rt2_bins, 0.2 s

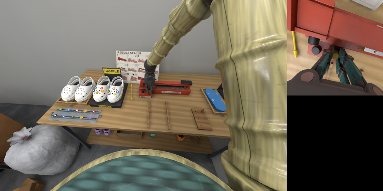R 738 4 67, 0 -1 -100, 0 -100 1, 17. Base. Camera 130 6 610, 70 5 -71, 7 -100 0

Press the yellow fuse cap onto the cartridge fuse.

0 128 128 123 128 128 128 254 128 128 128
